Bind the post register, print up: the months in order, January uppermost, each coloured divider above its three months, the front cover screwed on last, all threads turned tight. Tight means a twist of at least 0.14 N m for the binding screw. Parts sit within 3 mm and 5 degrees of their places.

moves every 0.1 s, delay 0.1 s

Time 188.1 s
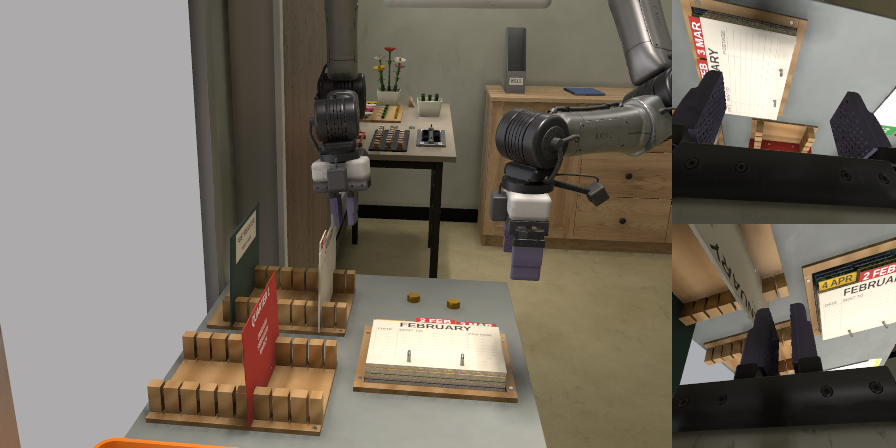C519 R502606552507599491598492483015e502565637 L567601488500600500489500401094e632553537

R490518506
R499533502
R501533500
R500525499
R500517500
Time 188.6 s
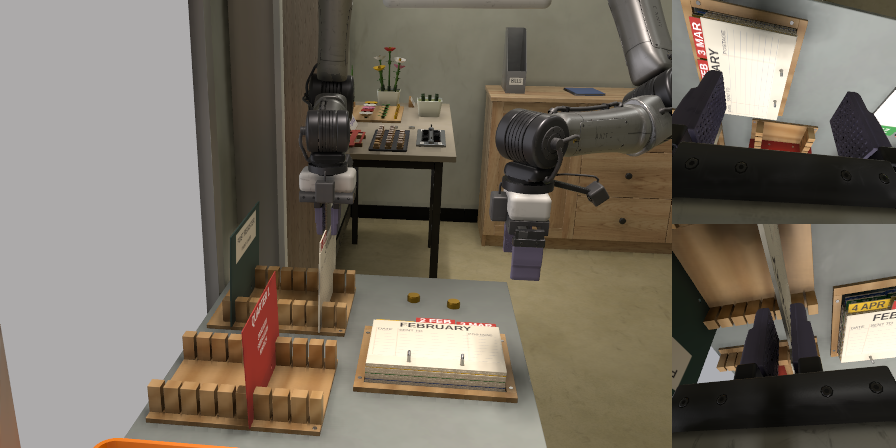C519 R496614555500600500599500488015e497565636 L567601488500600500489500401094e632553537

R501509501
R501503500
R500501500
hold
hold
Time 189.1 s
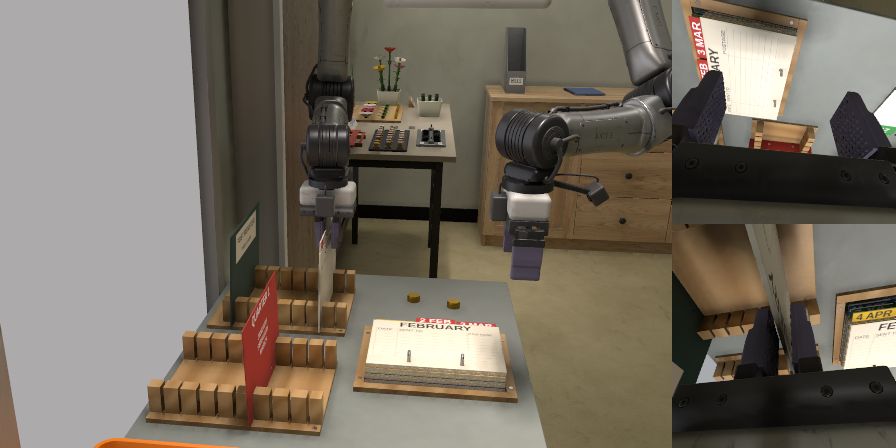C519 R496619555500600500599500488015e497565636 L567601488500600500489500401094e632553537

R500500500500500500495
hold
hold
R500500500500500500497
R500500500500500500497
hold
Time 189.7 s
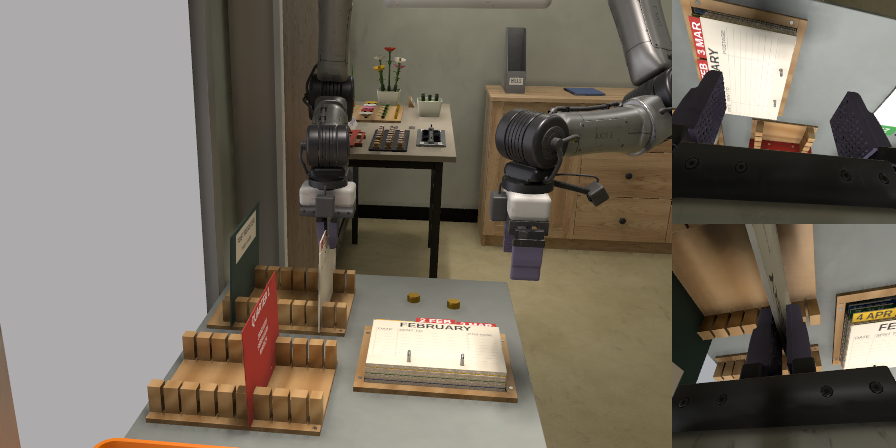C519 R496619555500600500599500488008e497565636 L567601488500600500489500401094e632553537

R500500500500500500497
hold
hold
R501500500500500500505
hold
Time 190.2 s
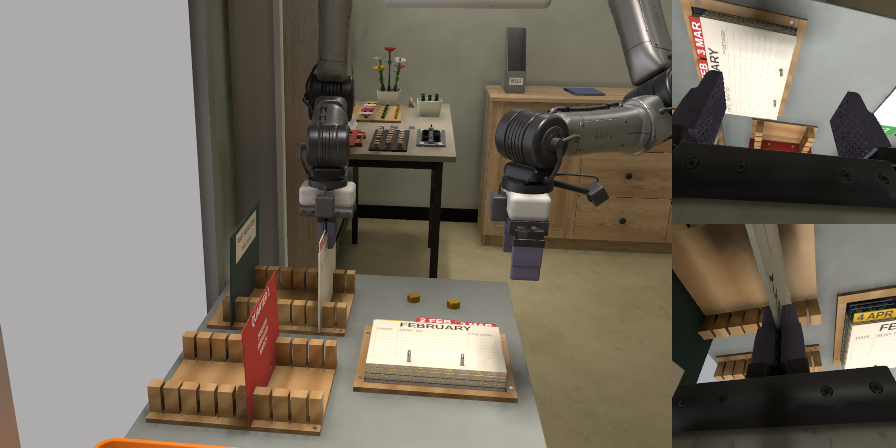C519 R496619555500600500599500488002e497565636 L566601488500600500488500401094e632553537

hold
hold
hold
hold
hold
R501489499498500500500e504499503
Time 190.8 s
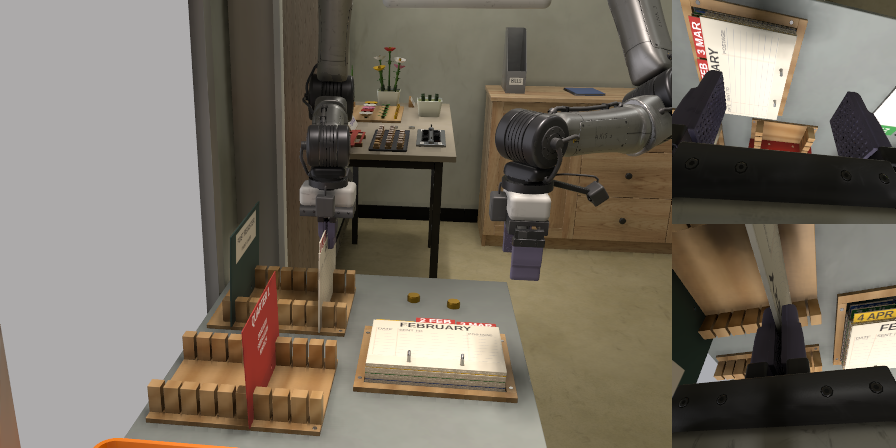C519 R496619555499600500599501488003e497565636 L566601488500600500489500401094e632553537

R500477499496500500500
R500465498492500500500
R500457497488501501500
R502458494485502500500
R506464490483502498500
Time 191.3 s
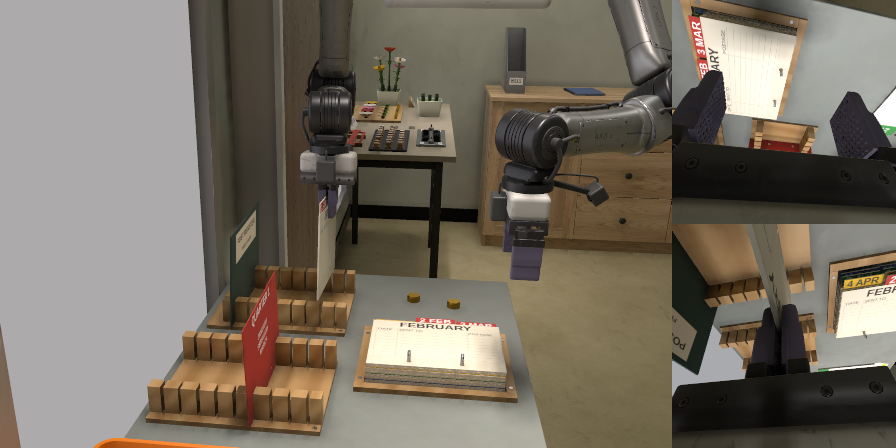C519 R497603554498599485599500487003e498563641 L566601488500600500488500401094e632553537

R508471486481503497500
R510478484481504495500
R512484483483504493500
R514489482484505492500
R516493481484505491500
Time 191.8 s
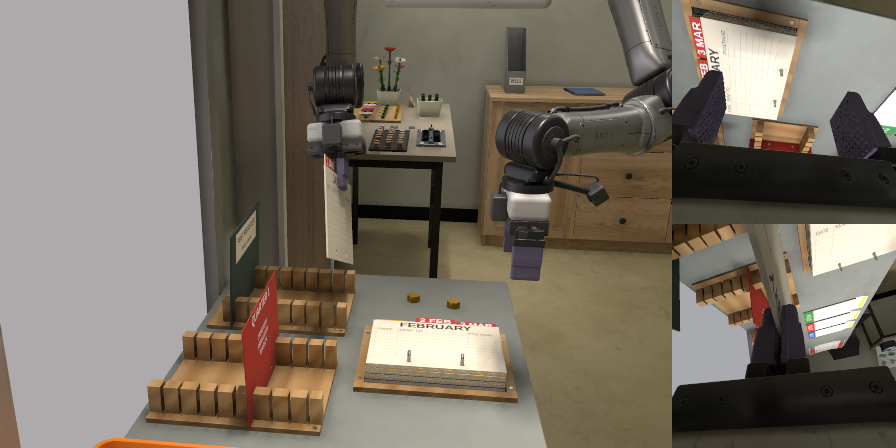C519 R502590545505589454597486483003e502560647 L567601488500600500489500401094e632553537

R517498481484505489500
R517502481485506488500
R517505482487506488500
R519508483488506487500
R519511483488507487500
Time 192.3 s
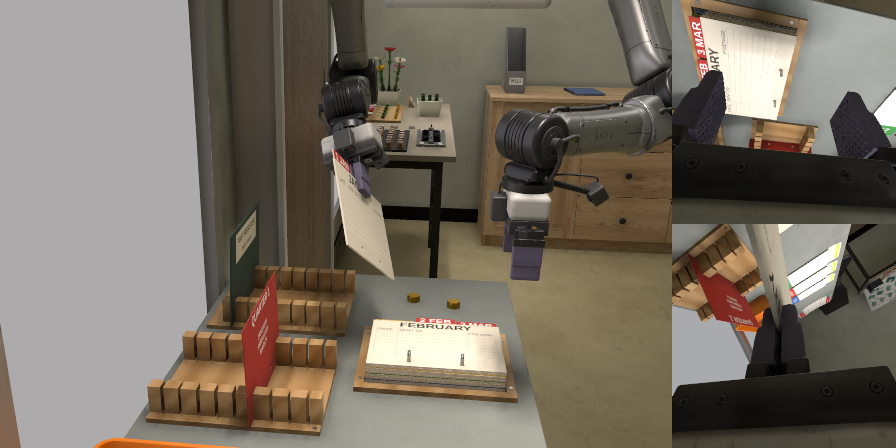C519 R511590535515571431590460480003e510559649 L567601488500600500489500401094e632553537

R519514484488507486500
R519516485489507486500
R519517486490508486500
R519519487490508486500
R519521488491509485500
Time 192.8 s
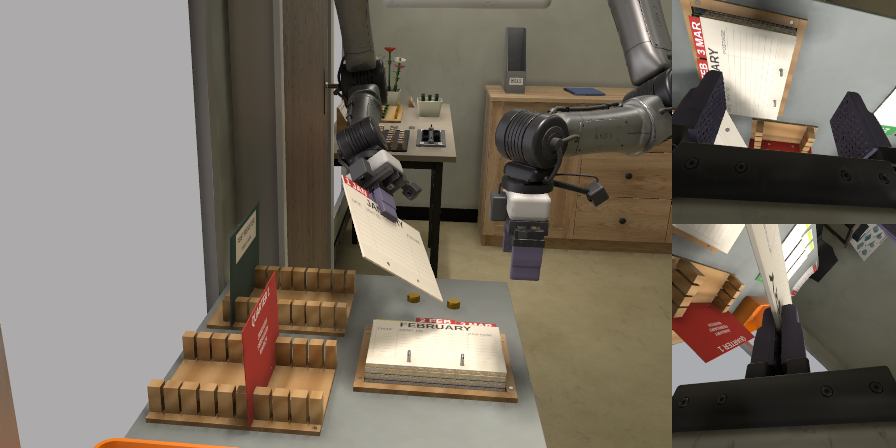C519 R522599527520549415572434479003e515559646 L566601488500600500488500401094e632553537

R517522488492509485500
R518522489492510486500
R516523490493510486500
R515524491494511486500
R514524492494511486500
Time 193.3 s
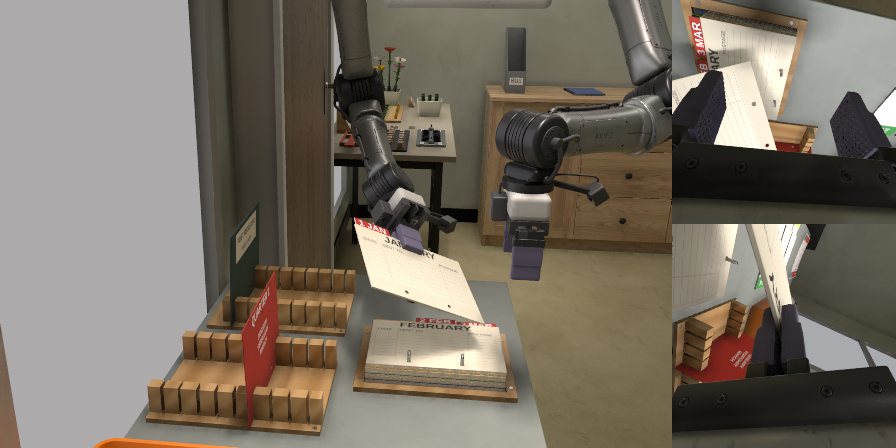C519 R531611521514531406547414479003e512563639 L567601488500600500489500401094e632553537

R514523493494511486500
R512523494495512486500
R510522494495512486500
R510521495496512486500
R508519496496511487500
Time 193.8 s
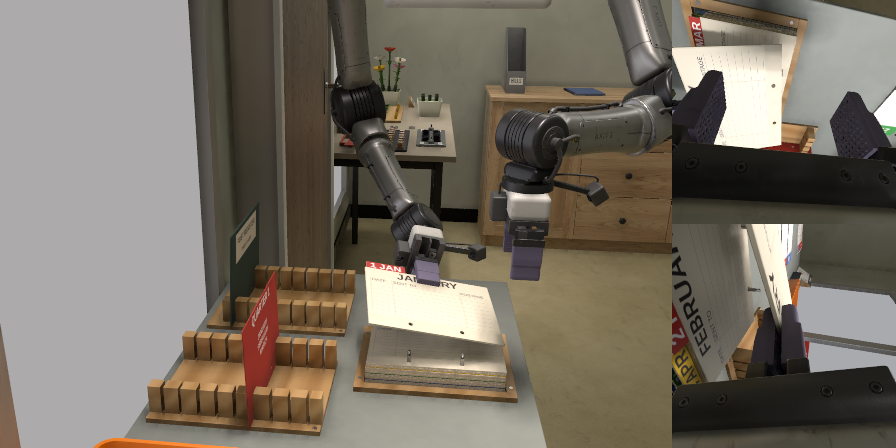C519 R538624517499519402518403481003e511568625 L567601488500600500489500401094e632553537

R508517497496509489500
R506513498497507492500
R504509499498506494500
R502505500499503496500
hold
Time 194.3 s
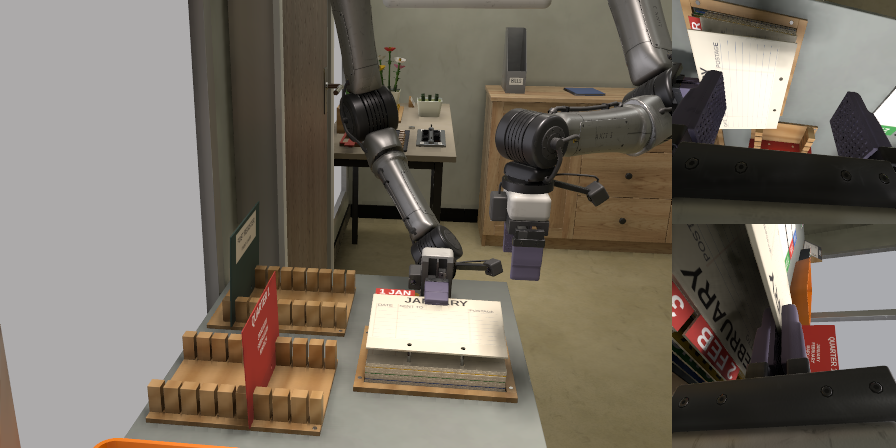C519 R541631516488515402498401485003e516570614 L567601488500600500488500401094e632553537

hold
R500500500
hold
R500503500
R500507500
R500511499
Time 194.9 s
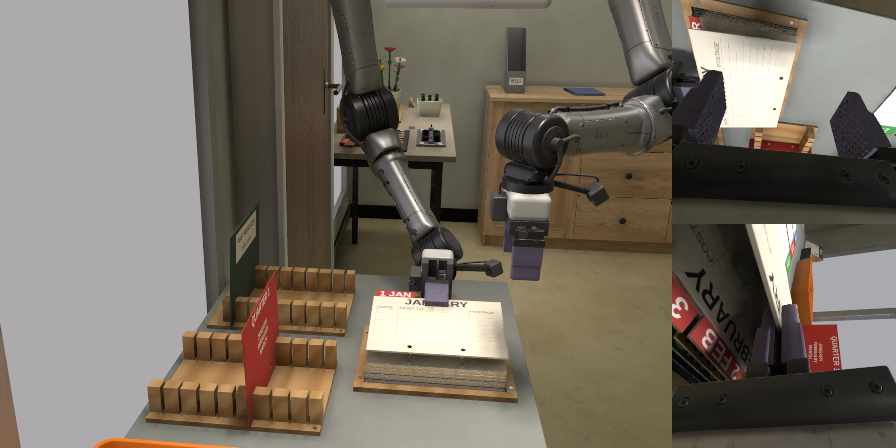C519 R541632516488515402498401485003e516570613 L567601488500600500489500401094e632553537

R500512499500501500500
R500508500
hold
hold
hold
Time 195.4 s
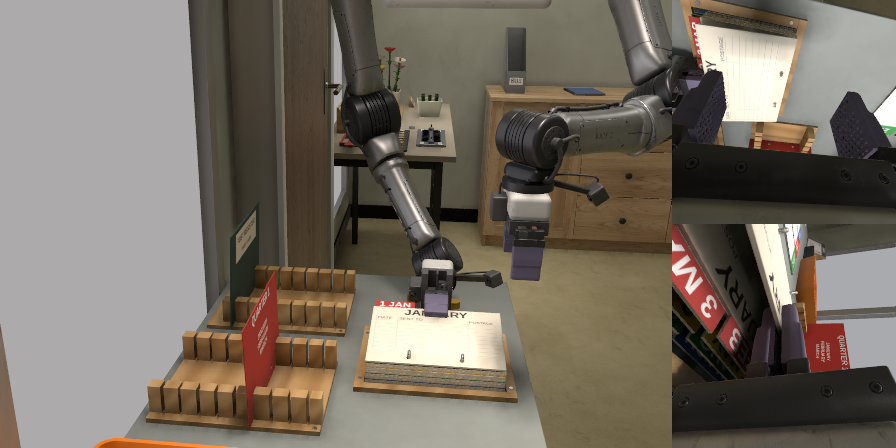C519 R541637516487515402498401485003e517570608 L567601488500600500489500401094e632553537

R500500500500500500511
hold
hold
hold
hold
hold
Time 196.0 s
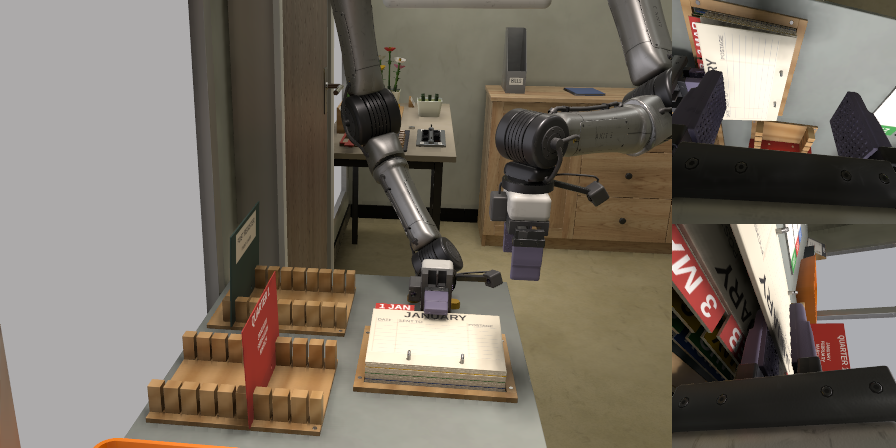C519 R541637516487515402498401485014e517570608 L567601488500600500489500401094e632553537

R501500504500500500506
R502500511
R503500520
R503499527
R502498527501497504500
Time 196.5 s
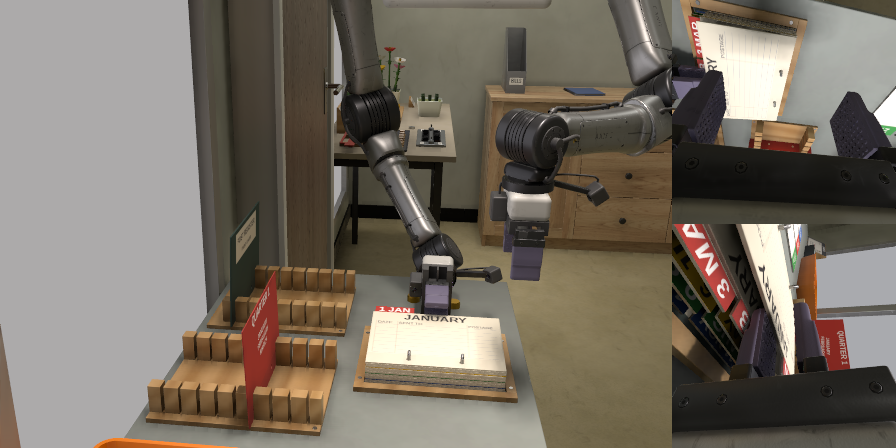C519 R542637522487515402498401485020e517570612 L567601488500600500489500401094e632553537

R500498522504493510500
R496499514506491513495
R492498507508490514500
R489497501508490514500
R487496497509490514500
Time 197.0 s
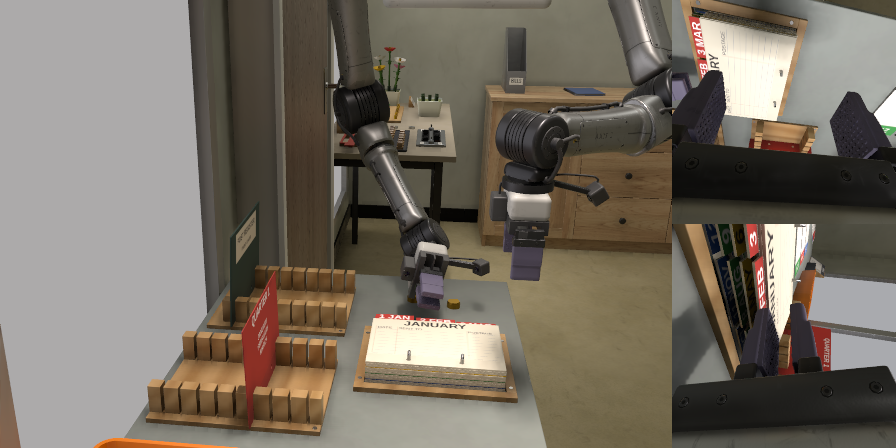C519 R540635530497524403520405476015e512568625 L567601488500600500489500401094e632553537

R484496493509490514500
R481496490509490514500
R479495486509490514500
R478494483509490513500
R477494481509489512500
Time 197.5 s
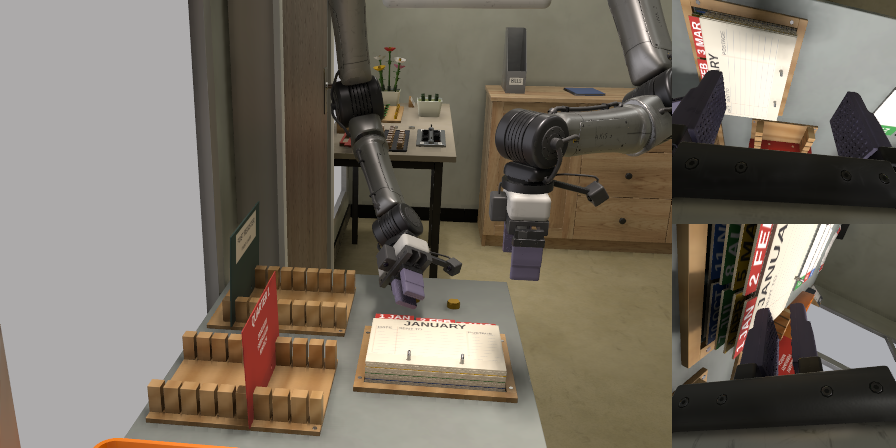C519 R531633525507540409550419468015e511566631 L566601488500600500488500401094e632553537

R475493480509489512500
R473492479510489513500
R473492478510489512500
R472491476511489511500
R471490475512490511500
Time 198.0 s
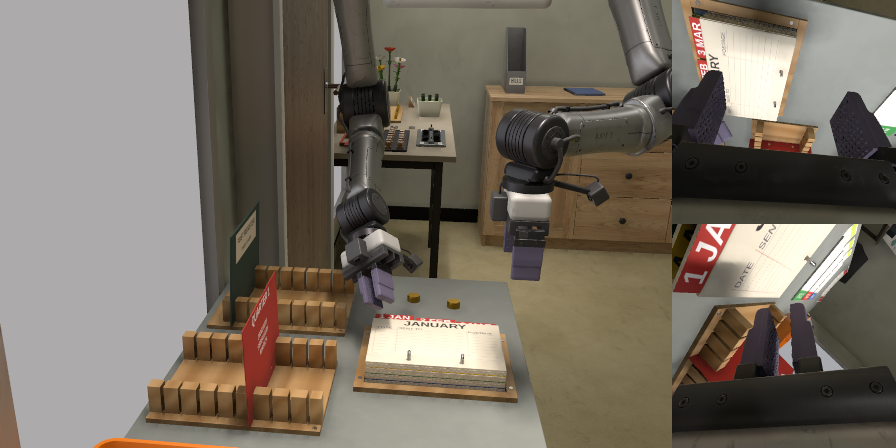C519 R516629514514558420573439469015e515567626 L567601488500600500489500401094e632553537

R471489475513491511500
R471488476514491510500
R470486477515491509500
R470485477515491509500
R471484478515492509500
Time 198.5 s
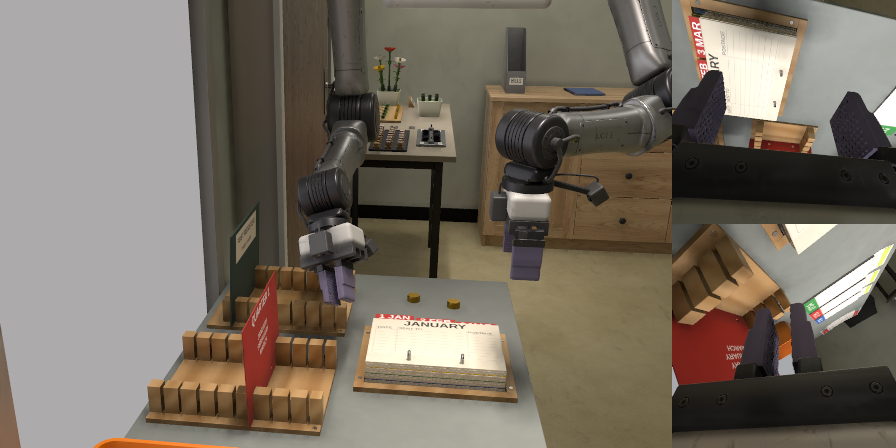C519 R500622501513579440588463471015e509571610 L566601488500600500488500401094e632553537

R472483479516492508500
R473482481516492507500
R474482483516493507500
R476482485517493507500
R477481487517492506500
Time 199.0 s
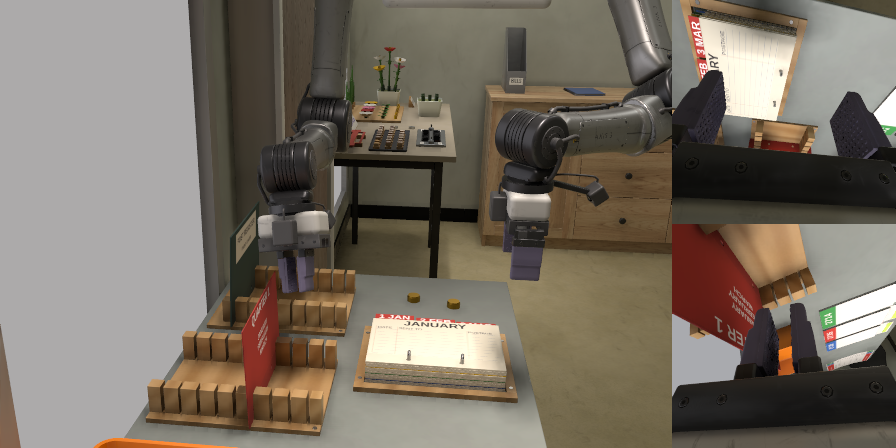C519 R485613490507594468596484476015e494570588 L566601488500600500488500401094e632553537

R479482489516493505500
R482484491515494504500
R485486493513495504500
R488488495511495503500
R492501498507497502500
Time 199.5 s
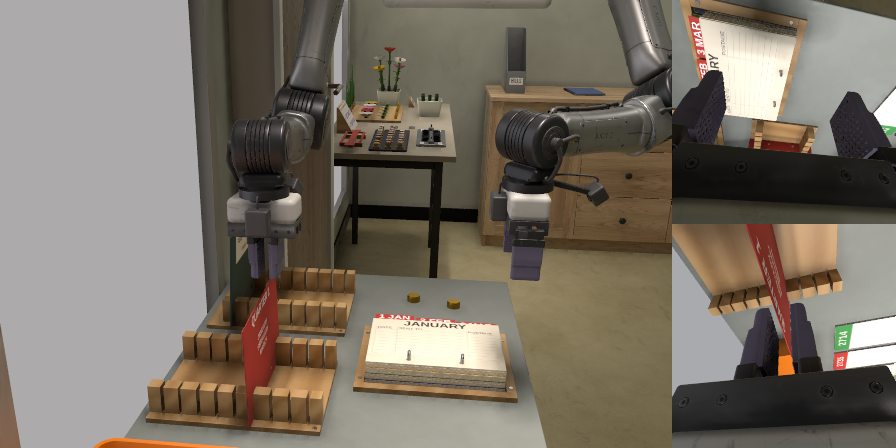C519 R475604485501600495599499486015e484564569 L567601488500600500489500401094e632553537

R497521499503499501500
R501533501
R502532500
R500525500
R500517499
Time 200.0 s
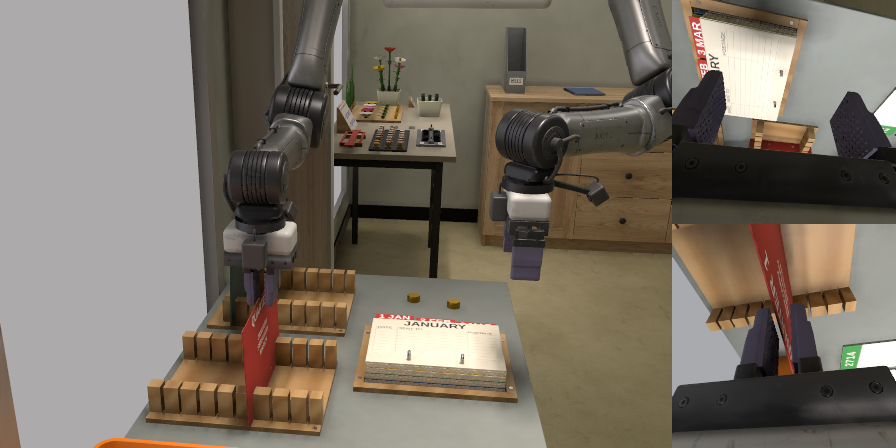C519 R474616484500600500599500488015e483562565 L567601488500600500489500401094e632553537

R500509500
R500503500
hold
hold
R500500500500500500495
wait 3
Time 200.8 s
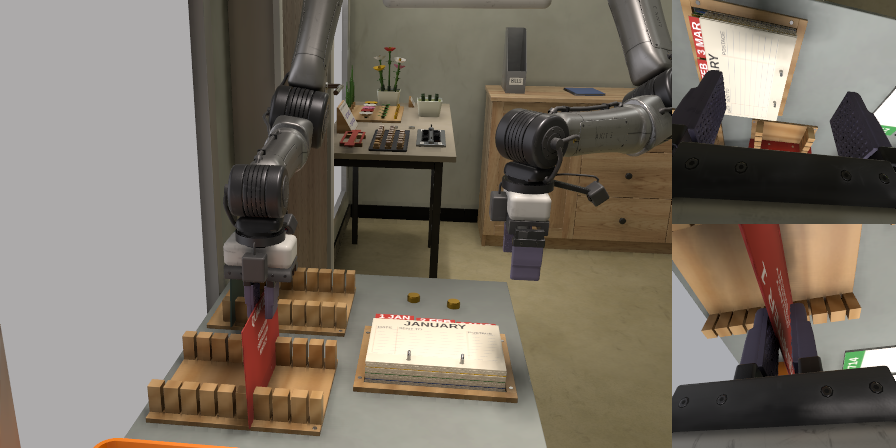C519 R474619484500600500599500488015e484562565 L567601488500600500489500401094e632553537

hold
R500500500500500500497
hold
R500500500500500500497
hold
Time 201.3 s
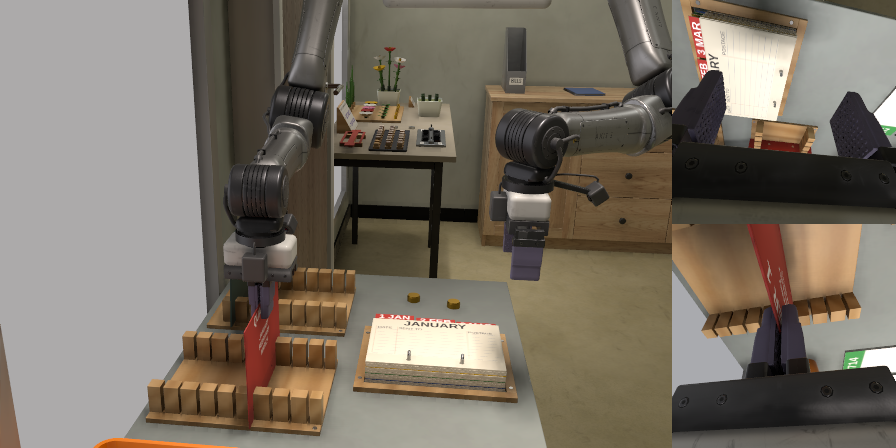C519 R474619484500600500599500488001e484562565 L567601488500600500489500401094e632553537

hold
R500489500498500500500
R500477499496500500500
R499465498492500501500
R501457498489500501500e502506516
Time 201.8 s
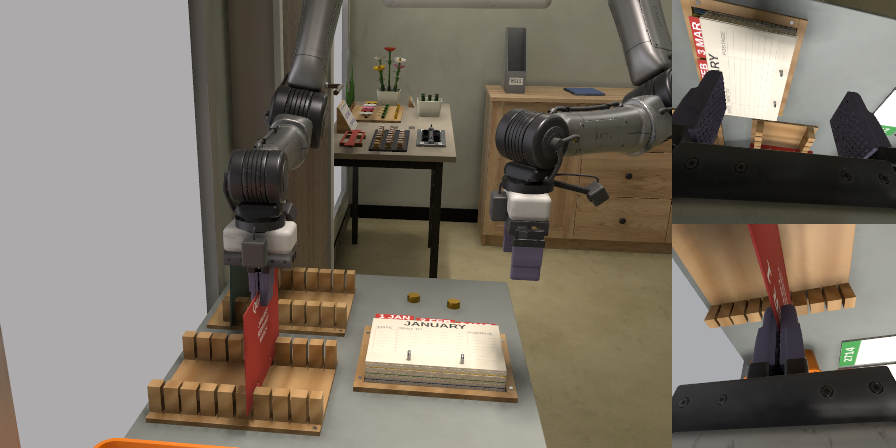C519 R474612484499600495599500488001e483563567 L567601488500600500488500401094e632553537

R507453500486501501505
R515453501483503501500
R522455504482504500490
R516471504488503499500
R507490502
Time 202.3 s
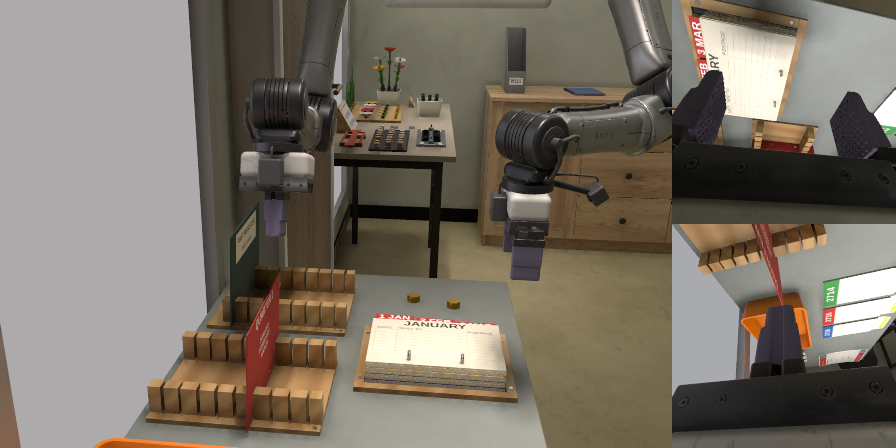C519 R480588485498594467599497484000e487567577 L567601488500600501488501401094e632553537

hold
hold
R500501500501500500519
R497507499505499500500
R493514497509499500500
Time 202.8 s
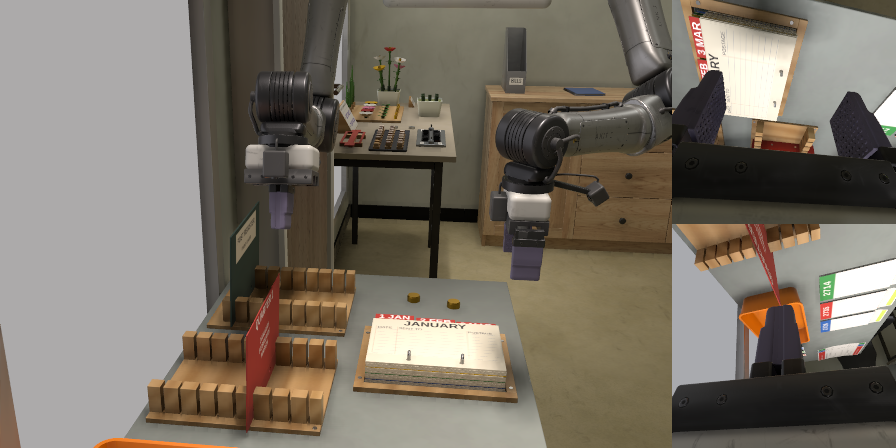C519 R481587485498595467599497484000e488568578 L567601488500600500488500401094e632553537

R492517496511499499500
R493517496511498499500
R493517497511498499500
R492517497512498500500
R492517496512498500500
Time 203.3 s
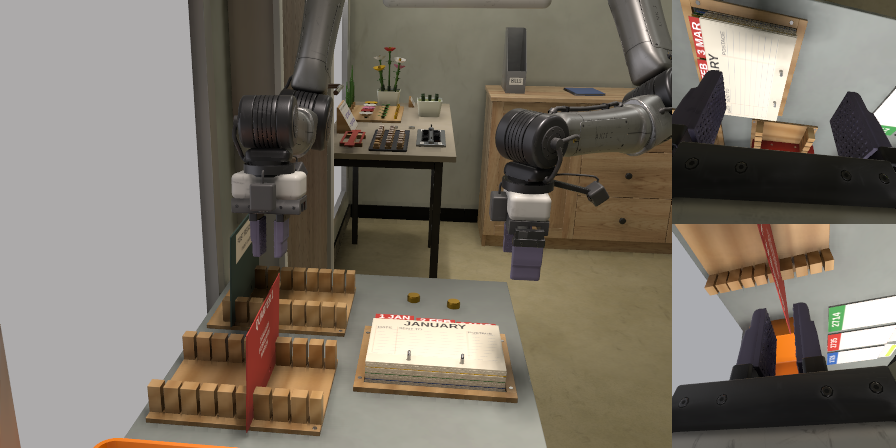C519 R477597483500599488599498486019e485565570 L567601488500600500489500401094e632553537

R493518496511499500500
R496526498
R499534500502500500500
R500535501
R500529500
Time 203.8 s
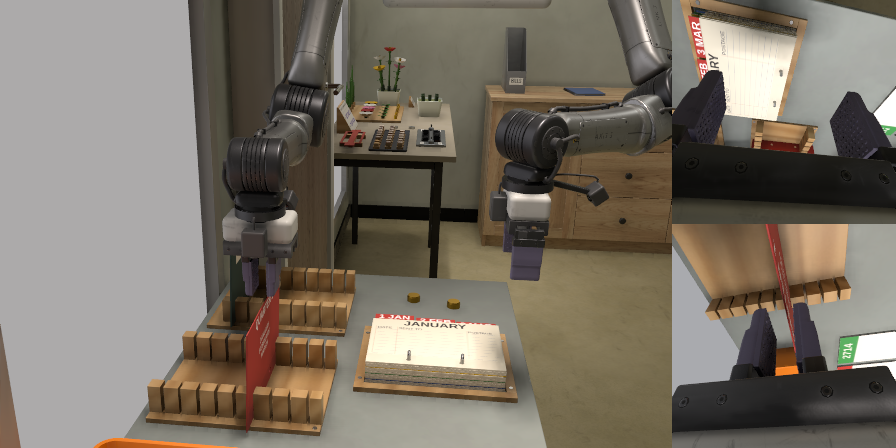C519 R474611482500600501599500487019e484561563 L567601488500600500488500401094e632553537

R500520499
R500512500
R500505500
hold
R500500500
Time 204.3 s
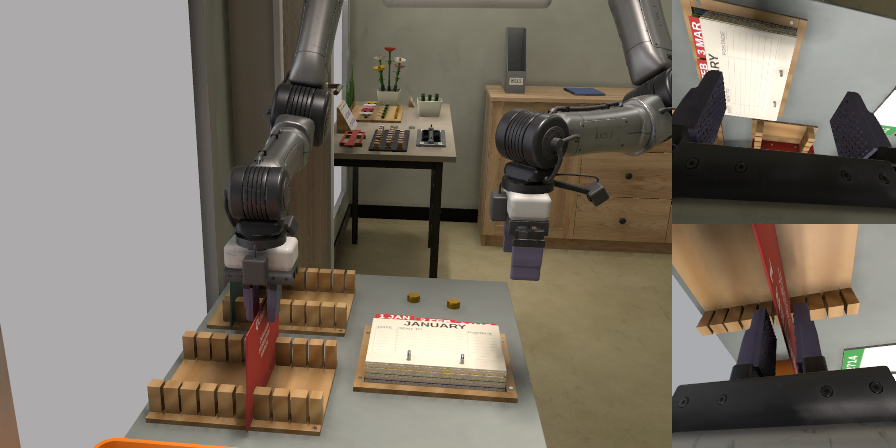C519 R474619482500600500599500487019e484561562 L567601488500600500489500401094e632553537

hold
R500500501500500500481
hold
R500500500
hold
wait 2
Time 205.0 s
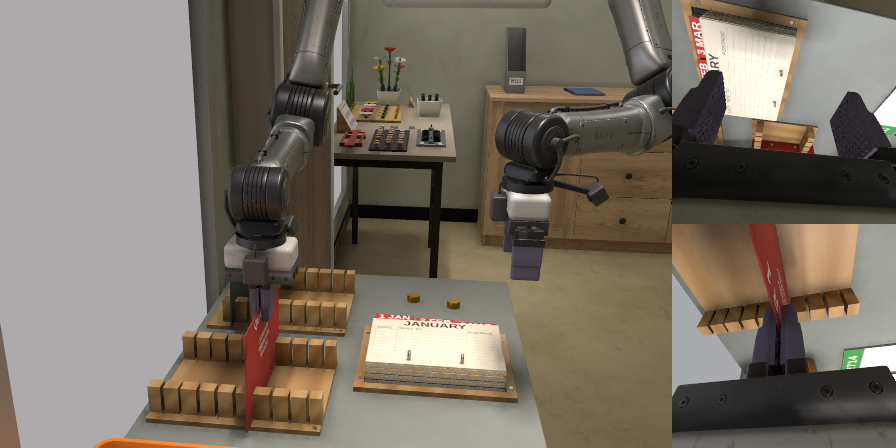C519 R474619482500600500599500488001e484561562 L566601488500600500488500401094e632553537

hold
hold
R500489499498500499500
R500477499495500500500
R500465498492500500500
R502457498489500501500
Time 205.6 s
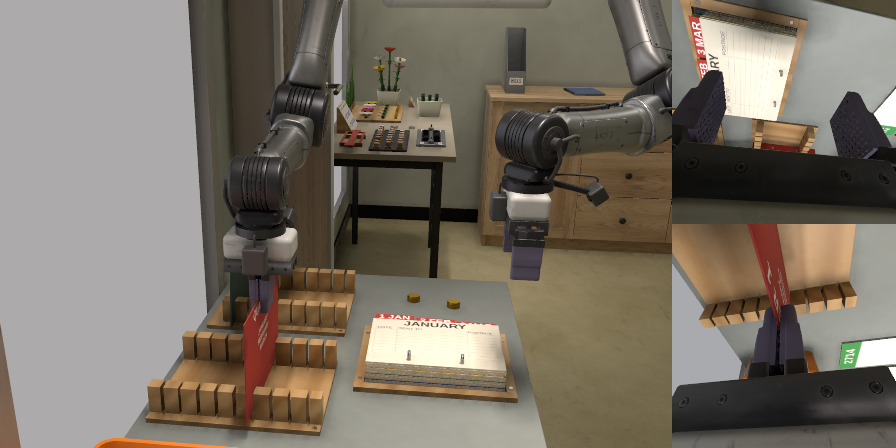C519 R474614482499600497599501488001e484562564 L566601488500600500488500401094e632553537

R507455497487502501500
R514459497485503499500
R520464497484504498500
R524468498484505497500
R529473497483505496500
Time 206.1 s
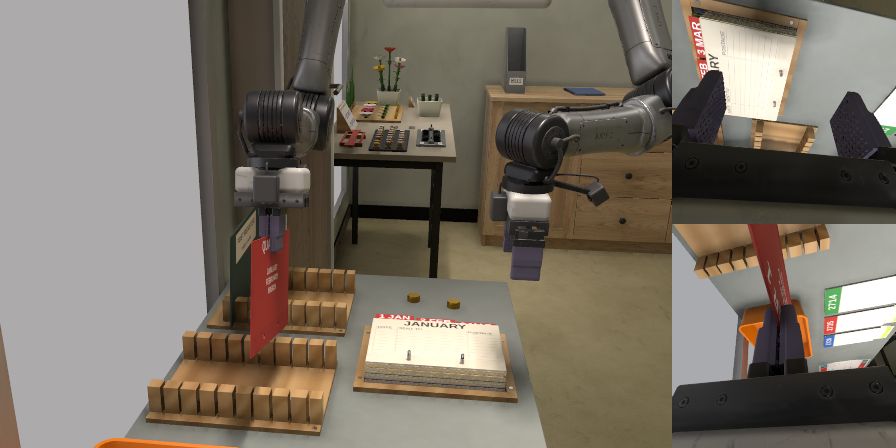C519 R479592480498596472599497484001e486566573 L567601488500600500489500401094e632553537

R531479497482505494500
R532487498482504493500
R532493499483503492500
R532499500484503491500
R532504502484503490500
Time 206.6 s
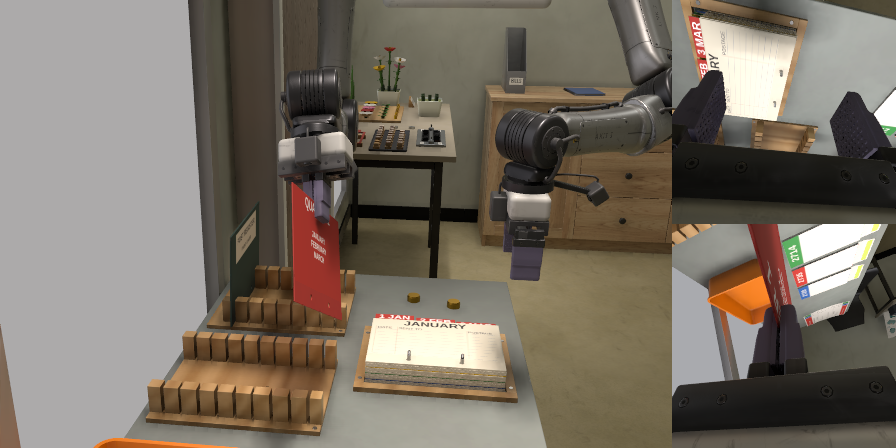C519 R496582479505582443596480480001e499570583 L567601488500600501489501401094e632553537

R531511504484503489500
R529515506485503488500
R528519508485502487500
R527522510486502487500
R525524513487504486500
